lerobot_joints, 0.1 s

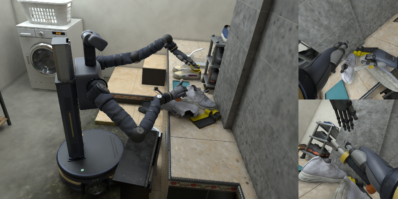R joints 51 53 -55 115 -18 -43 95, 654 -183 817, 82 29 -49, 54 -10 84, 0, tips 67 95 78, 21 39 86, 5 36 76, -12 42 47, -29 43 46. L joints 95 -2 -47 57 62 -82 19, 645 -97 954, 3 -20 -98, -81 56 -14, 30, tips 55 -104 74, 27 -144 96, 4 -154 102, -18 -145 98, -40 -123 85. Torso joints 399. Base. Camera -11 -1355 1564, 28 80 -53, 95 -29 6
{"right_j1.pos": 50.6, "right_j2.pos": 52.5, "right_j3.pos": -55.4, "right_j4.pos": 114.7, "right_j5.pos": -18.3, "right_j6.pos": -42.8, "right_j7.pos": 95.1, "right_grip.pos": 0, "right_thumb_x.pos": 66.7, "right_thumb_y.pos": 95.0, "right_thumb_z.pos": 78.4, "right_index_x.pos": 21.2, "right_index_y.pos": 38.7, "right_index_z.pos": 85.7, "right_middle_x.pos": 4.8, "right_middle_y.pos": 36.2, "right_middle_z.pos": 76.1, "right_ring_x.pos": -12.4, "right_ring_y.pos": 41.8, "right_ring_z.pos": 46.6, "right_little_x.pos": -29.1, "right_little_y.pos": 42.7, "right_little_z.pos": 46.1, "left_j1.pos": 95.3, "left_j2.pos": -1.7, "left_j3.pos": -47.1, "left_j4.pos": 56.6, "left_j5.pos": 62.0, "left_j6.pos": -82.4, "left_j7.pos": 18.8, "left_grip.pos": 31, "left_thumb_x.pos": 55.1, "left_thumb_y.pos": -103.7, "left_thumb_z.pos": 74.3, "left_index_x.pos": 26.9, "left_index_y.pos": -143.5, "left_index_z.pos": 96.3, "left_middle_x.pos": 4.3, "left_middle_y.pos": -153.7, "left_middle_z.pos": 102.2, "left_ring_x.pos": -17.8, "left_ring_y.pos": -144.7, "left_ring_z.pos": 98.0, "left_little_x.pos": -40.3, "left_little_y.pos": -122.8, "left_little_z.pos": 84.9, "t1.pos": 399.5, "forward.pos": 0.0, "left.pos": 0.0, "turn_left.pos": 0.0}

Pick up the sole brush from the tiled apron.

{"right_j1.pos": 50.0, "right_j2.pos": 52.3, "right_j3.pos": -55.6, "right_j4.pos": 114.1, "right_j5.pos": -22.1, "right_j6.pos": -41.3, "right_j7.pos": 97.9, "right_grip.pos": 0, "right_thumb_x.pos": 64.1, "right_thumb_y.pos": 95.4, "right_thumb_z.pos": 80.0, "right_index_x.pos": 21.9, "right_index_y.pos": 37.6, "right_index_z.pos": 79.2, "right_middle_x.pos": 4.8, "right_middle_y.pos": 36.7, "right_middle_z.pos": 73.0, "right_ring_x.pos": -12.5, "right_ring_y.pos": 43.0, "right_ring_z.pos": 45.4, "right_little_x.pos": -29.3, "right_little_y.pos": 43.0, "right_little_z.pos": 46.3, "left_j1.pos": 95.4, "left_j2.pos": -1.7, "left_j3.pos": -47.1, "left_j4.pos": 56.5, "left_j5.pos": 62.0, "left_j6.pos": -82.5, "left_j7.pos": 18.7, "left_grip.pos": 31, "left_thumb_x.pos": 54.8, "left_thumb_y.pos": -103.9, "left_thumb_z.pos": 74.4, "left_index_x.pos": 27.0, "left_index_y.pos": -144.0, "left_index_z.pos": 96.3, "left_middle_x.pos": 4.4, "left_middle_y.pos": -153.7, "left_middle_z.pos": 102.3, "left_ring_x.pos": -17.5, "left_ring_y.pos": -144.2, "left_ring_z.pos": 98.4, "left_little_x.pos": -40.1, "left_little_y.pos": -123.0, "left_little_z.pos": 85.0, "t1.pos": 398.4, "forward.pos": 0.0, "left.pos": 0.0, "turn_left.pos": 0.0}
